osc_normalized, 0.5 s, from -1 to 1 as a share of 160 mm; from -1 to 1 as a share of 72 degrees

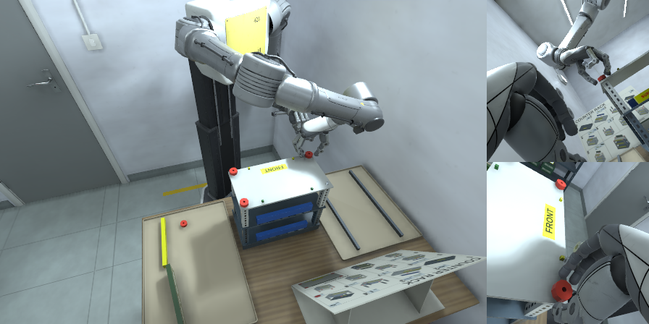R 535 -128 275, -1 0 -100, -79 -62 1, 33, tips 15 26 134, 25 75 135, 6 75 135, -11 44 71. L 370 81 163, 74 -52 -42, -34 24 -91, 19, tips 12 -8 134, 22 -42 120, 5 -43 116, -11 -41 115. Base. Camera 825 -733 871, -50 50 -71, 72 70 -2

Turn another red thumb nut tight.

[0.001, 0.004, 0.001, 0.000, 0.000, 0.000, 0.60, 0.004, 0.038, 0.000, 0.000, -0.045, 0.000, 0.000, -0.049, 0.000, 0.000, 0.000, 0.000, 0.000, 0.000, 0.000, 0.000, 0.000, 0.000, 0.64, 0.000, 0.000, 0.000, 0.000, 0.000, 0.000, 0.000, 0.000, 0.000, 0.000, 0.000, 0.000, 0.000, 0.000, 0.000]
